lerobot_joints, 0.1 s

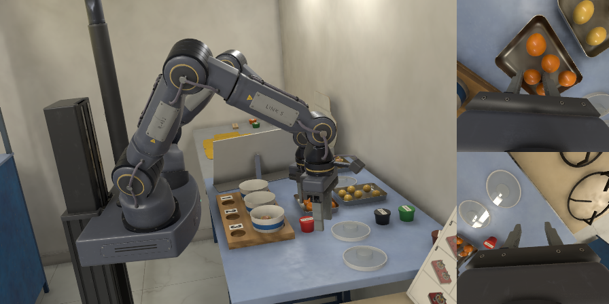R joints 12 32 2 89 -25 57 33, 502 -319 991, 1 1 -100, -50 -86 -1, 49. L joints -31 63 -25 83 4 43 65, 529 59 875, 0 1 -100, 77 -64 -1, 41. Torso joints 576. Base. Camera 329 -1271 1472, -3 96 -29, 99 0 -11
{"right_j1.pos": 11.9, "right_j2.pos": 32.0, "right_j3.pos": 2.2, "right_j4.pos": 89.4, "right_j5.pos": -24.8, "right_j6.pos": 57.0, "right_j7.pos": 33.4, "right_grip.pos": 45, "left_j1.pos": -30.8, "left_j2.pos": 62.6, "left_j3.pos": -25.1, "left_j4.pos": 82.7, "left_j5.pos": 3.6, "left_j6.pos": 43.4, "left_j7.pos": 64.6, "left_grip.pos": 37, "t1.pos": 576.0, "forward.pos": 0.0, "left.pos": 0.0, "turn_left.pos": 0.0}

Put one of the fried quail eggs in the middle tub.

{"right_j1.pos": 11.9, "right_j2.pos": 32.0, "right_j3.pos": 2.2, "right_j4.pos": 89.4, "right_j5.pos": -24.8, "right_j6.pos": 57.1, "right_j7.pos": 33.4, "right_grip.pos": 45, "left_j1.pos": -30.7, "left_j2.pos": 62.4, "left_j3.pos": -24.9, "left_j4.pos": 83.1, "left_j5.pos": 3.7, "left_j6.pos": 42.9, "left_j7.pos": 64.4, "left_grip.pos": 27, "t1.pos": 576.0, "forward.pos": 0.1, "left.pos": -0.1, "turn_left.pos": 0.0}
